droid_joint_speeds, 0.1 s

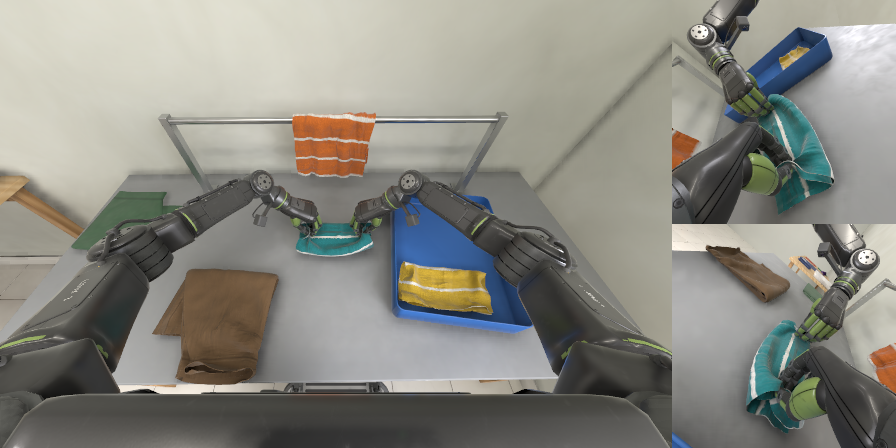R joints 57 27 -66 63 98 -65 -69, 526 -89 56, -2 6 -100, -1 100 6, 0, tips 17 44 121, 21 59 125, 4 58 125, -13 53 122, -27 54 110. L joints 60 28 -73 64 103 -61 -69, 528 89 56, -1 -5 -100, 0 100 -5, 0, tips 16 -44 121, 20 -59 126, 4 -57 125, -13 -52 122, -28 -54 110. Torso joints 469. Base. Head 0 52. Camera 100 0 651, 61 0 -79, 0 -100 0

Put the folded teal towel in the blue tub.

[0.03, 0.03, 0.01, 0.08, -0.01, -0.03, 0.07, 1.00, 0.000, 0.000, 0.000, 0.000, 0.000, 0.000, 0.000, 0.000, 0.000, 0.000, 0.000, 0.000, 0.000, 0.000, 0.000, 0.04, 0.03, 0.01, 0.08, -0.01, -0.03, 0.07, 1.00, 0.000, 0.000, 0.000, 0.000, 0.000, 0.000, 0.000, 0.000, 0.000, 0.000, 0.000, 0.000, 0.000, 0.000, 0.000, 0.000, 0.000, 0.000, 0.00, 0.00, 0.00]
